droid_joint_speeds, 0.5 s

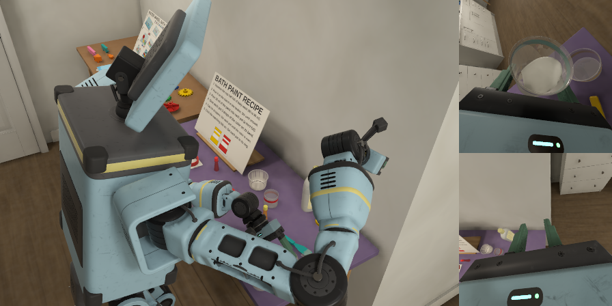R joints 106 66 -74 114 66 -63 -140, 558 -309 486, 80 16 -58, 21 -98 1, 35. L joints 34 -5 -56 83 36 -49 87, 376 -218 92, 20 -78 -59, -49 44 -75, 76. Torso joints 500. Base. Camera -165 -832 1127, 39 69 -61, 87 -49 0

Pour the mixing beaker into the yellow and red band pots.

[0.00, 0.00, 0.00, 0.00, 0.00, 0.00, 0.00, 0.69, -0.07, 0.04, -0.04, 0.04, -0.15, 0.20, -0.09, 0.33, 0.000, 0.000, 0.000, 0.000]
